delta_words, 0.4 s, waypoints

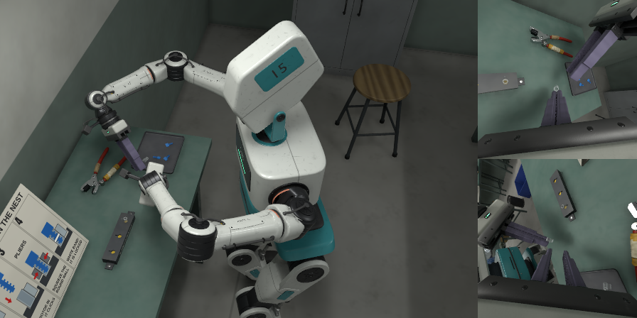R -313 1276 1094, 50 74 -45, -50 67 55, 28. L -270 1295 1032, -18 77 61, 21 -57 79, 1. Base. Camera 1403, 1 75 66, 100 -2 0

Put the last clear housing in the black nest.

R left 2 down 14 away 39 tipnear 5 ccw 25 tipleft 21 open 5 L left 23 down 8 near 29 tipnear 14 cw 31 tipleft 19 close 1 B500500500
